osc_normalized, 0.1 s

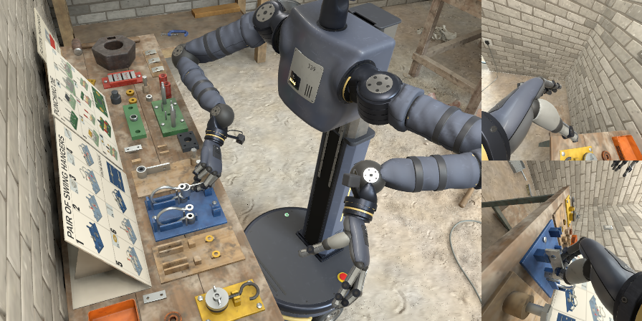R 459 -28 48, 70 -8 -71, 17 98 6, 0, tips 15 40 124, 25 54 125, 6 55 125, -10 42 56, -22 41 51. L 448 483 247, 78 -13 -61, -4 -99 15, 96, tips 15 12 123, 21 -106 124, 4 -106 125, -13 -107 122, -28 -104 102. Base. Camera 864 797 1025, -41 -60 -69, -84 54 3

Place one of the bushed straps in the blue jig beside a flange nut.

[0.010, -0.003, 0.003, 0.000, 0.000, 0.000, 1.00, 0.000, 0.000, 0.000, 0.000, 0.000, 0.000, 0.000, 0.000, 0.000, 0.000, 0.000, 0.000, 0.000, 0.000, 0.000, 0.000, 0.000, 0.000, 0.000, 0.000, 0.000, -1.00, 0.000, 0.000, 0.000, 0.000, 0.000, 0.000, 0.000, 0.000, 0.000, 0.000, 0.000, 0.000, 0.000, 0.000, 0.000, 0.000, 0.000, 0.000]
